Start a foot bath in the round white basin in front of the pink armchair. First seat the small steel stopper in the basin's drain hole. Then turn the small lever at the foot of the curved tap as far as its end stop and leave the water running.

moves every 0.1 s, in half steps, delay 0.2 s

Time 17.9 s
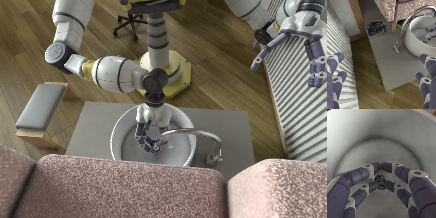C558 R478721333488589456403498523000t529488734i529511734m471520735r471480735e379652416 L619653381470567432410504543202t529617735i529383734m471383734r471617734e657694503

R502526501
R500522500
R498522499
R499526502
R499532502
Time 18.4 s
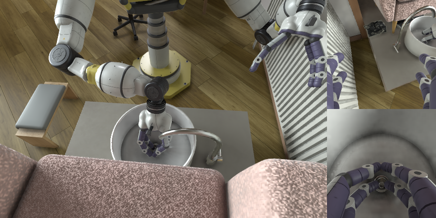C558 R479730331489588454402499522000t529488734i529511734m471520734r471480734e381657418 L619653381470567432410504543202t529617735i529383734m471383734r471617734e657695503

R499538502e499524510
R497540501
hold
hold
hold
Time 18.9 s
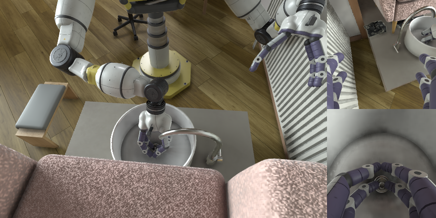C558 R479731331490589455402500522000t529488734i529511734m471521733r471481733e381658418 L619653381470567432410504543202t529617735i529383734m471383734r471617734e657695504

hold
hold
hold
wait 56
R499520504 L495506496t500490500i500510500m500510500r500490500e508494507
R499504504r500504500 L490512493t500488500i500512500m500512500r500488500e513492511
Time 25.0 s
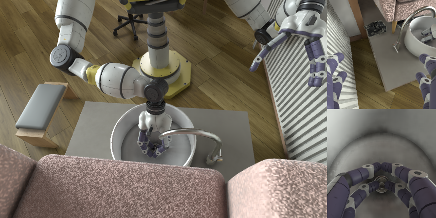C558 R479731331490589455402500522000t529488734i529511734m471521733r471481733e381658418 L619653381470567432410504543202t529617735i529383734m471383734r471617734e657695503

R499502502t500497500i500502500m500498500r500501500 L482518492503498499500t500489500i500511500m500511500r500489500e505496504
Rt500489500i500512500m500505500r500495500 L476520490504498499500t500493500i500511500m500511500r500489500
R500502500498500499500t500484500i500518500m500509500r500490500 L467528485504498499500t500495500i500511500m500511500r500489500
Rt500487501i500516501m500509501r500490501 L461536483506498500500t500495500i500511500m500511500r500489500
R500498500r500494501 L456540481507496498500t500494500i500511500m500511500r500489500
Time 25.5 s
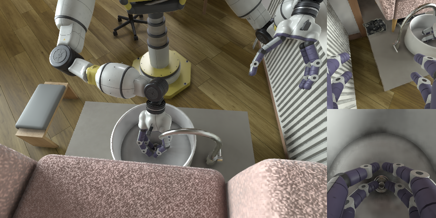C558 R479731331490589455402500522011t529480734i529517734m471522734r471478734e380658418 L615657379472569433409504542175t529601735i529401735m471401735r471599735e658693504

R500490500m500502500r500498500 L452540480509496497500t500492500i500511500m500511500r500489500
R499472502t500499500 L452542480509496497500t500492500i500511500m500511500r500489500e488496477
R498454506 L452542480511494497500t500491500i500511500m500511500r500489500e507480483
R491434516 L452540480511494497500t500491500i500512500m500512500r500489500e503480478
R483422526 L452542480511496497500t500491500i500512500m500512500r500488500e483494469
